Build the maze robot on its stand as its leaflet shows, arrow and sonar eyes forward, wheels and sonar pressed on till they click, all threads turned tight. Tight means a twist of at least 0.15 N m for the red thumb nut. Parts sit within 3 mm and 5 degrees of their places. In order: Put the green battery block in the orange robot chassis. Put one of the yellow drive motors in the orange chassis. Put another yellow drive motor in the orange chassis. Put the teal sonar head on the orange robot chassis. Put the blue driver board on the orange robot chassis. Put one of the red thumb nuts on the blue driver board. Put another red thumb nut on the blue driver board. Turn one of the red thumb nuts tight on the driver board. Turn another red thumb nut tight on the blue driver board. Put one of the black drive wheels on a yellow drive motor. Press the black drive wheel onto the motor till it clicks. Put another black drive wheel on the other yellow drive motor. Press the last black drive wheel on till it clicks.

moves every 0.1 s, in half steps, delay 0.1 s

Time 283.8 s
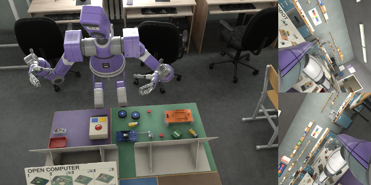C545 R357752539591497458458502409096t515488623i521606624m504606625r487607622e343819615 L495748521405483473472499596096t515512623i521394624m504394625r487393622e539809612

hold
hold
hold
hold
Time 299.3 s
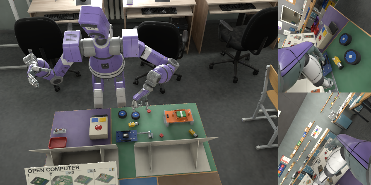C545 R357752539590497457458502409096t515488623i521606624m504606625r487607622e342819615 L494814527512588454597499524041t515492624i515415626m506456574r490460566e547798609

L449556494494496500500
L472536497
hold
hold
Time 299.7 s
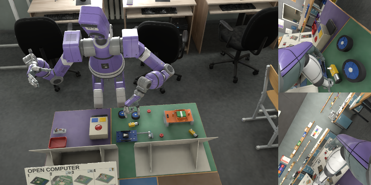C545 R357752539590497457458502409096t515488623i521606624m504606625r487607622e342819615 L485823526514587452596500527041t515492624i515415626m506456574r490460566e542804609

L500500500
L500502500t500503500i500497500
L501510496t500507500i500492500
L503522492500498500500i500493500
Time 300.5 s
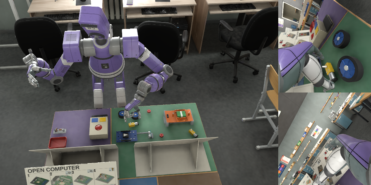C545 R357752539590497457458502409096t515488623i521606624m504606625r487607622e342819615 L486831523514587452596500528051t515499624i515408626m506456574r490460566e541806610

L501530490
L501524493
L501510496
hold
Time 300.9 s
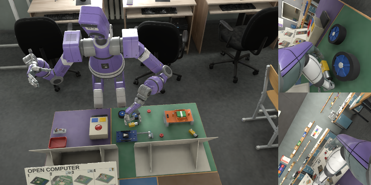C545 R357752539590497457458502409096t515488623i521606624m504606625r487607622e342819615 L486836521514587452596500528052t515499624i515408626m506456574r490460566e539808610

hold
L500500500t500496500i500502500
Lt500490500i500508500
L500500500t500488500i500511500
Lt500494500i500510500
Lt500499500i500501500
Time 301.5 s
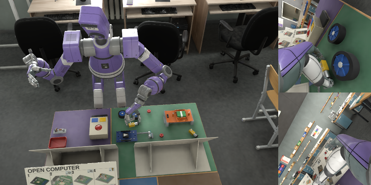C545 R357752539590497458458502409096t515488623i521606624m504606625r487607622e342819615 L486836521514587452596500528040t515491624i515415626m506456574r490460566e539808611

Lt500490500i501509500m500500499r500500499
Lt501479498i502518498m500500497r500500497
Lt501472496i502526496
Lm500500497r500500497
Lt502472495i502527495m500500497r500500497
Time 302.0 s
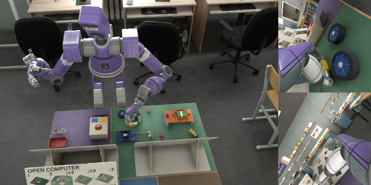C545 R357752539590497458458502409096t515488623i521606624m504606625r487607622e342819615 L486836521514587452596500528038t515489624i515416625m506456571r490460563e539808610

Li502527496m500500497
Lm500500497r500500497
hold
Lm500500497r500499497
hold
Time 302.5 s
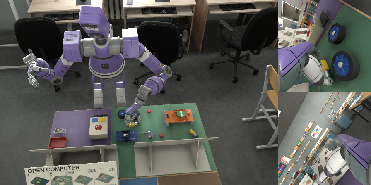C545 R357752539590497458458502409096t515488623i521606624m504606625r487607622e342819615 L486836521514587452596500528038t516489624i514416625m506456566r490459558e539808610

Lt501473495m500500497r500499498
hold
Lm500499498r500499499
hold
L500498500
L499488501
L500474503
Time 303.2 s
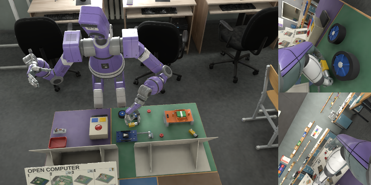C545 R357752539590497458458502409096t515488623i521606624m504606625r487607622e342819615 L486836521514587452596500528038t515489624i514416625m506455563r490458556e540807610

L501460504499498501500
L501454504497494503500e504494499
L507450501496484510500e503498508
L516450496492476517500e500504520
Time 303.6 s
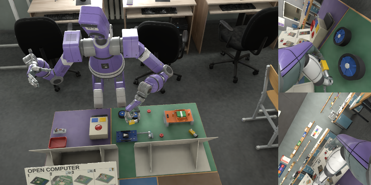C545 R357752539590497458458502409096t515488623i521606624m504606625r487607622e342819615 L486827522514586451595502531038t515489624i514416625m506455563r490458556e541806610

L527450490486466523500
L531452486483458528500
L532452484483454531500
L531452486483454531500
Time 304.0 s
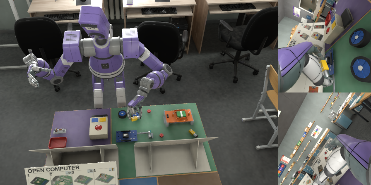C545 R357752539590497458458502409096t515488623i521606624m504606625r487607622e342819615 L492817520512584447582522553038t515489624i514416625m506455563r490458556e538810617

L534454489482456533500
L538462493482456533500t500473495r500499500
L545476497483456534500e434548535
L551486500485456535500e424550537
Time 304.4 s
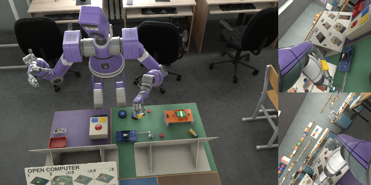C545 R357752539590497458458502409096t515488623i521606624m504606625r487607622e342819615 L499808517510580440554546571038t515489624i514416625m506455563r490457556e528818624

L554494503485458535500e419544536
L557500506485458535500e417540533
L558502510485458535500e414536527
L558502513483458537500e411532516
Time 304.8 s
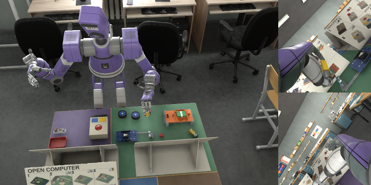C545 R357752539590497458458502409096t515488623i521606624m504606625r487607622e342819615 L511807518509575435517563576038t514489624i514416625m506455563r490457556e511826630

L557502514485460538500e419524510
L557502514486460540500e438516509
L558502515486462540500e455508509
L558502518486462540500e462506507
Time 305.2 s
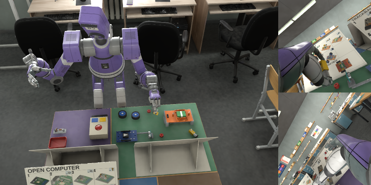C545 R357752539590497457458502409096t515488623i521606624m504606625r487607622e342819615 L522807521507571430477570568038t514489624i514416625m506455563r490457556e499830632

L557502523486462542500e465506504
L554502523486464542500e469506500
L557500525486464542500e473504496
L555500527486464542500e482504493
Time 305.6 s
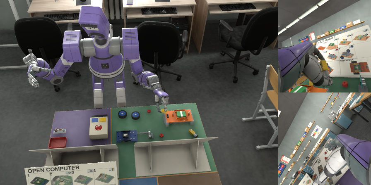C545 R357752539590497458458502409096t515488623i521606624m504606625r487607622e342819615 L534807525506565424441563550038t514489624i514416625m506455563r490457556e493831633

L555500530487466544500e489504492
L555502532487466544500e499502493
L557504534487468544500e507500496
L555508535487468547500e514498500
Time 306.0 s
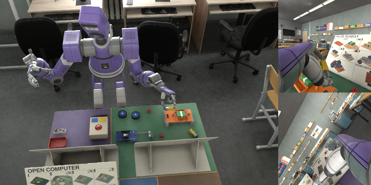C545 R357752539590497458458502409096t515488623i521606624m504606625r487607622e342819615 L546807531505559420414544527038t514489624i514416625m506455563r490457556e492831632

L552512538489468548500e520496506
L551518539489470548500e524494513
L548524540489472545500e528492520
L544528535490474541500e531490525
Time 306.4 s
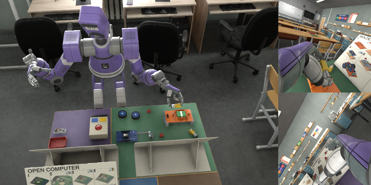C545 R357752539590497458458502409096t515488623i521606624m504606625r487607622e342819615 L557810539503553415401513504038t514489624i514416625m506455563r490457556e497830635

L534534523492482531500e526490525
L521540510496488521500e517490525
L511538500499494510500t503473496i503527496e516490524
L504532496e516490524
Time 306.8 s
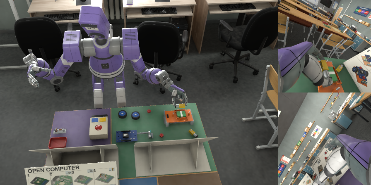C545 R357751539590497458458502409096t515488623i521606624m504606625r487607622e342818615 L563817543503550413401492492038t514488624i514416625m506455563r490457556e501828640

L501518496e510494516
L499506499e504496507
hold
hold
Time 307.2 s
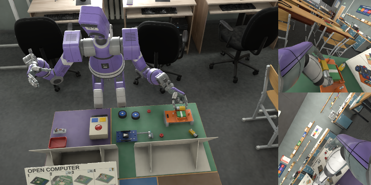C545 R357752539590497458458502409096t515488623i521606624m504606625r487607622e342819615 L563821542503550413401492492038t514489625i515416625m506455563r490457556e503827642

hold
L500498497503500500500
L500496494
L501500496
L501506499
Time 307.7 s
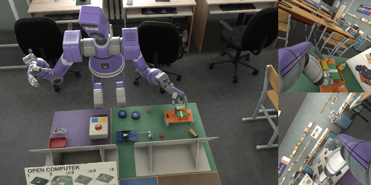C545 R357752539590497458458502409096t515488623i521606624m504606625r487607622e342819615 L563820542503551414401492492038t514489625i515416625m506455563r490457556e503827641

L500510500
L500510500
hold
hold
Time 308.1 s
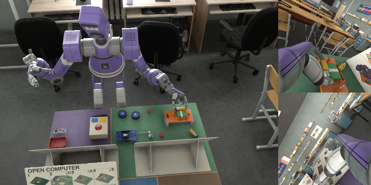C545 R357752539590497457458502409096t515488623i521606624m504606625r487607622e342819615 L563822542503551414401492492038t514489625i515416625m506455563r490457556e503827641

L503500500
L504500501
hold
L500500500501500496500
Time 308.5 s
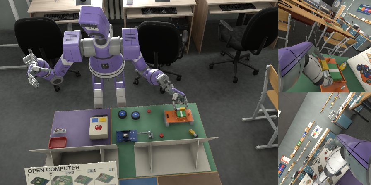C545 R357752539590497458458502409096t515488623i521606624m504606625r487607622e342819615 L564822542503551414401492492038t515489625i515416625m506455563r490457556e503827641

L500502500501500490500e499498507
L497504500500500486500e497496514
L497504500501500490500
L497502500501500496500
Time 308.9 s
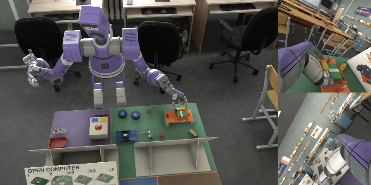C545 R357752539590497458458502409096t515488623i521606624m504606625r487607622e342819615 L563823542507551414400499492038t515489625i515416626m506455563r490457556e503826643

L497500494
L499500490
hold
hold
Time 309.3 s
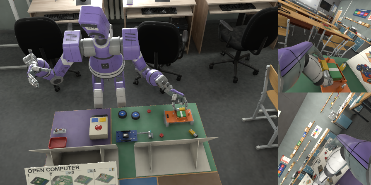C545 R357752539590497458458502409096t515488623i521606624m504606625r487607622e342819615 L563823541507551415400500492038t515489625i515416626m506455563r490457556e503827642

L500504500e506498506
L500508500e507494510
L499510501e504496510
L500508503
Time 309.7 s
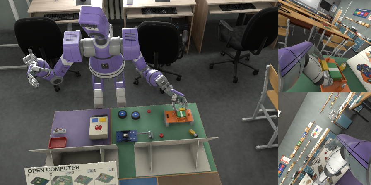C545 R357751539590497458458502409096t515488623i521606624m504606625r487607622e342818615 L563824541507552415400500492038t515489625i515416626m506455563r490457556e503826643

hold
hold
L500502500
hold
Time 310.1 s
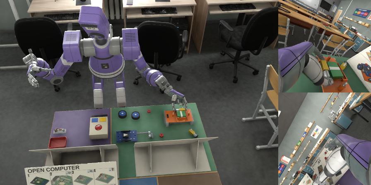C545 R357752539590497457458502409096t515488623i521606624m504606625r487607622e342819615 L563824541507551414400500492038t515489625i515416626m506455563r490457556e503826644

Lt502479497i502520498
Lt500493500i500507500
L500500500t500501500i500499500
Lt500501500i500499500
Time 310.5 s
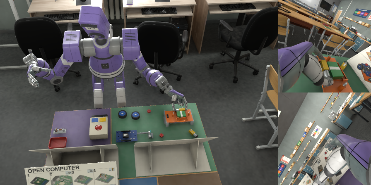C545 R357752539590497458458502409096t515488623i521606624m504606625r487607622e342819615 L563824541507551415400500492041t515491625i515414626m506455563r490457556e503826644

Lt500502500i500498500
Lt500502500i500498500
Lt500507500i500495500m500500502r500501501
Lt500505500m500501506r500501505
Li500498500m500502507r500503506
Lm500501507r500502507
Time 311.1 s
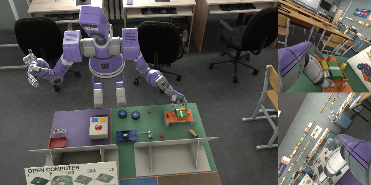C545 R357752539590497457458502409096t515488623i521606624m504606625r487607622e342819615 L563825541507551415400500492049t515497625i515409626m506456567r490458559e503826644

Lm500500505r500501505
Lm500499504
L501500501r500500502
L500494511m500500501
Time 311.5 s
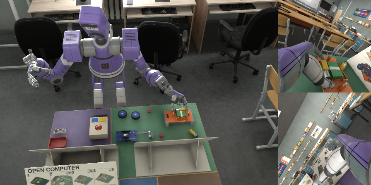C545 R357752539590497458458502409096t515488623i521606624m504606625r487607622e342819615 L563825541507551415400500492049t515497625i515409626m506456573r490460565e503826644

L499488521
L497478531
L496468535
L497460528503500497500
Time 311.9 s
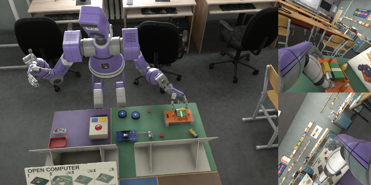C545 R357752539590497458458502409096t515488623i521606624m504606625r487607622e342819615 L563821546507552415400500492049t515497625i515409626m506456574r490460566e503824649

L497452517507502493500
L500446497518504484500e555484490
L503442480528504477500e582480469
L504440465537506472500e600472445
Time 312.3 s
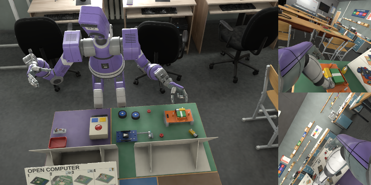C545 R357752539590497458458502409096t515488623i521606624m504606625r487607622e342819615 L563811548510558419401509494049t515497625i515409626m506456574r490460566e513821647

L504440456544506467500e609460428
L504444448547508467500e610446418
L506454443548510469500e606436414
L506468438548512472500e592430414
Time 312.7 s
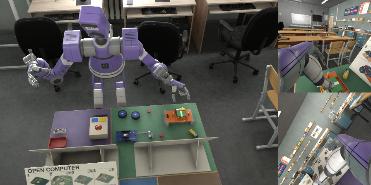C545 R357752539590497457458502409096t515488623i521606624m504606625r487607622e343819615 L564800539522577440405531505049t515497625i515409626m506456574r490460566e536811631

L507480434548512472500
L510488425549512473500
L510496425551512474500
L510500425549514476500
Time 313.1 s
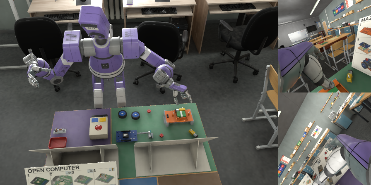C545 R357752539590497457458502410096t515488623i521606624m504606625r487607622e342819615 L566797526535588467414544526049t515497625i515409626m506456574r490460566e548797612

L507504425551514477500
L506514429551514480500
L504526434552514482500
L503542443552516484500
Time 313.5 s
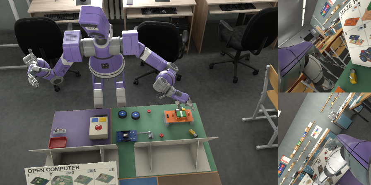C545 R357752539590497457458502410096t515488623i521606624m504606625r487607622e342819615 L569799513547588496424543549049t515497625i515409626m506456574r490460566e546792594

L500556449554516486500
L498566456555514487500
L499572459554512489500
L499574459555512490500
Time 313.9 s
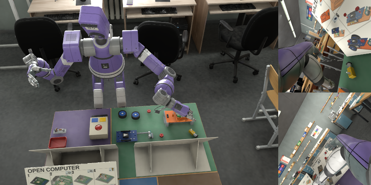C545 R357752539590497457458502410096t515488623i521606624m504606625r487607622e342819615 L570809505557578525433527569049t515497625i515409626m506456574r490460566e539791581

L499574459554512491500
L497566458544510493500
L499554459531506497500
L497540463518504499500
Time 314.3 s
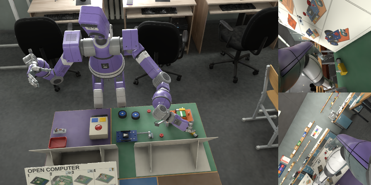C545 R357752539590497457457502410096t515488623i521606624m504606625r487607622e342819615 L571822498564562546438505578049t515497625i515409626m506456574r490460566e529790568

L496528467508504500500
L494516480
hold
hold
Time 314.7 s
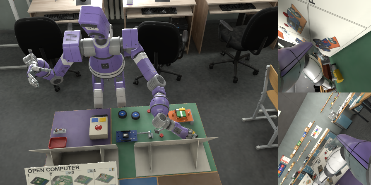C545 R357752539590497457458502409096t515488623i521606624m504606625r487607622e342819615 L571826493565558549439500579049t515497625i515409626m506456574r490460566e523789563

L499504499
hold
hold
hold
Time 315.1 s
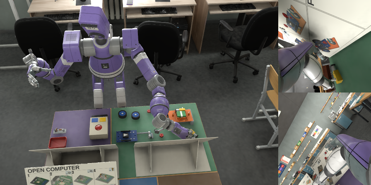C545 R357752539590497458458502409096t515488623i521606624m504606625r487607622e342819615 L571826493565559549440500580049t515497625i515409626m506456574r490460566e523789563

hold
L506508506t500502500i500498500
L513518510
L521526516500498500500
L525530517
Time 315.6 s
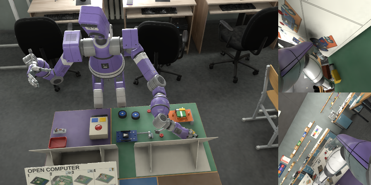C545 R357752539590497458458502409096t515488623i521606624m504606625r487607622e342819615 L573829495564559549439500579051t515498625i515408626m506456574r490460566e524790565

L524532518
L520528517
L517522514
L513518510
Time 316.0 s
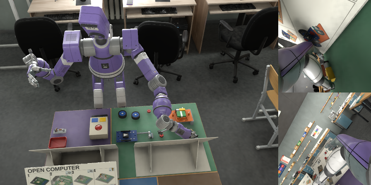C545 R357752539590497458458502409096t515488623i521606624m504606625r487607622e342819615 L578835498564559549439500579052t515499625i515408626m506456574r490460566e526792567

L508510506
hold
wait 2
Lt500496500i500504500
Lt500491500i500510500
